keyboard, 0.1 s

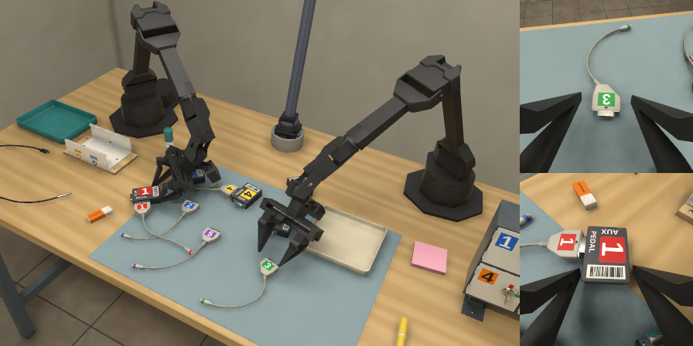R -232 809 919, -59 79 -14, -29 -5 95, 61. L 59 784 695, -41 80 -44, -74 0 67, 58. Camera 828, 3 62 78, 100 -4 0

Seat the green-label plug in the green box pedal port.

R> d3 r10 s2 q2 x1 L> a1 f9 s1
